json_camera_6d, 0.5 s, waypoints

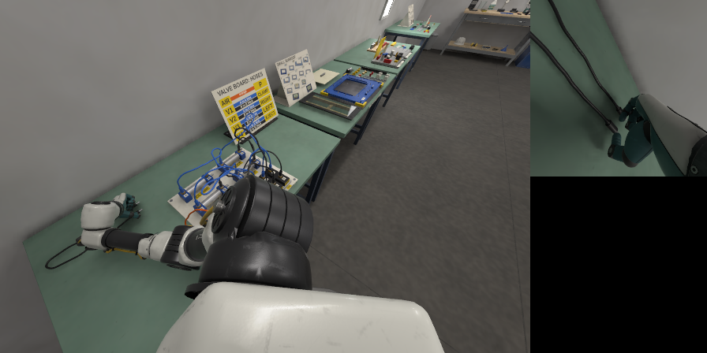R -535 146 749, 24 35 91, -81 -45 39, 12, tips 17 28 106, 17 66 107, 6 43 74, -10 40 66, -21 39 60. Base. Head -85 49. Camera 680, 0 -66 -76
{"arm": {"position": [-0.535, 0.146, 0.749], "rotation": [-0.540, 0.824, -0.171, -0.806, -0.447, 0.389], "gripper": 0.012, "thumb": [0.017, 0.028, 0.106], "index": [0.017, 0.066, 0.107], "middle": [0.006, 0.043, 0.074], "ring": [-0.010, 0.040, 0.066], "little": [-0.021, 0.039, 0.060]}, "base": [0.000, 0.000, 0.000], "head": [-1.482, 0.853]}

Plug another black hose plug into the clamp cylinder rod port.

{"arm": {"position": [-0.540, 0.159, 0.757], "rotation": [-0.543, 0.821, -0.177, -0.806, -0.449, 0.387], "gripper": 0.013, "thumb": [0.017, 0.027, 0.106], "index": [0.017, 0.066, 0.107], "middle": [0.006, 0.043, 0.074], "ring": [-0.010, 0.040, 0.066], "little": [-0.021, 0.039, 0.060]}, "base": [0.000, 0.000, 0.000], "head": [-1.481, 0.853]}
